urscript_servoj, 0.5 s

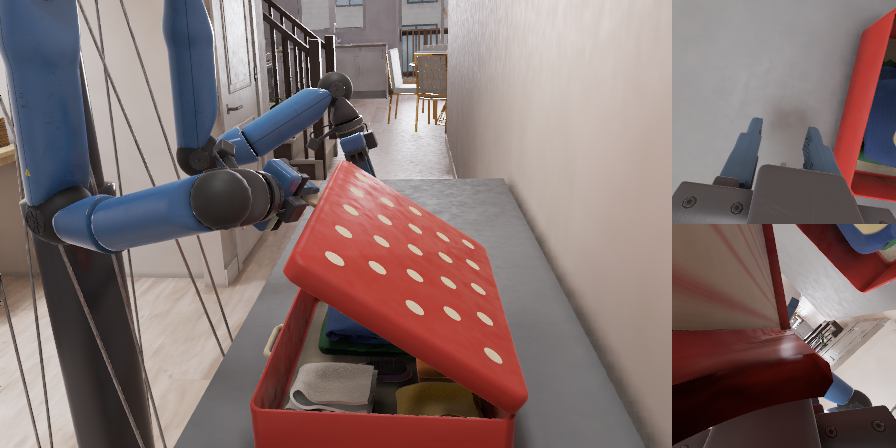R joints 15 -14 121 78 -98 47, 374 -70 316, 18 96 -23, -55 -10 -83, 13. L joints 25 -10 128 5 -101 -15, 394 339 216, 31 4 -95, 14 -99 0, 44. Torso joints 810. Base. Camera 659 -940 574, -25 91 -32, 97 25 -4
servoj([0.2564, -0.2451, 2.1037, 1.3649, -1.7040, 0.8130]) # right
rq_move(220) # right
servoj([0.4390, -0.1755, 2.2397, 0.0957, -1.7569, -0.2648]) # left
rq_move(136) # left
set_torso([0.810])
set_base([0.000, 0.000, 0.0000])

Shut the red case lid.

servoj([0.3141, -0.3679, 1.9667, 1.3583, -1.6787, 0.3558]) # right
rq_move(227) # right
servoj([0.4407, -0.1732, 2.2360, 0.0966, -1.7564, -0.2663]) # left
set_base([0.000, 0.000, -0.0001])
